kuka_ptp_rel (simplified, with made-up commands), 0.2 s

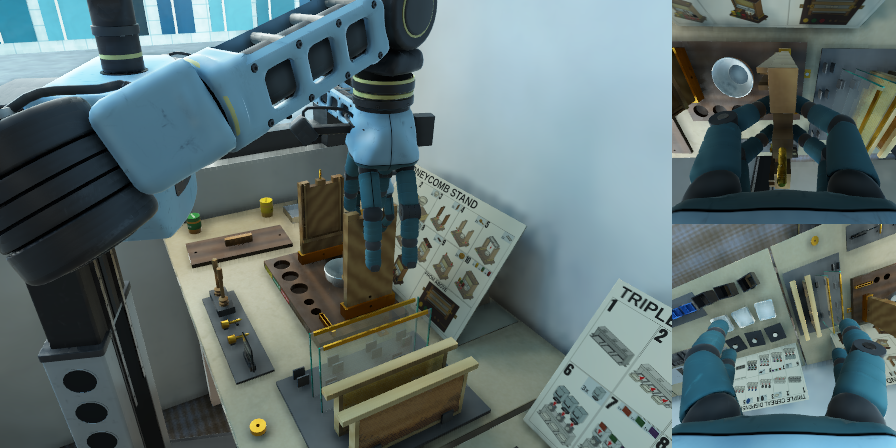R joints 158 73 -132 114 -64 105 127, 376 -338 467, 0 0 -100, 0 100 0, 112, tips 19 -66 131, 19 66 131, -19 66 131, -19 -66 131. L joints 89 29 -98 95 -90 80 -6, 468 68 237, -2 -4 -100, 31 -95 3, 10, tips 19 12 130, 19 -14 131, -19 -14 130, -19 12 130. Torso joints 801. Base. Camera 261 -783 717, 13 87 -48, 99 -15 0

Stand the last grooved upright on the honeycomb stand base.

L: PTP_REL {A1 -0.42, A2 -1.64, A3 -0.84, A4 -0.64, A5 -1.03, A6 0.12, A7 1.25}
L: GRIP(0.0)
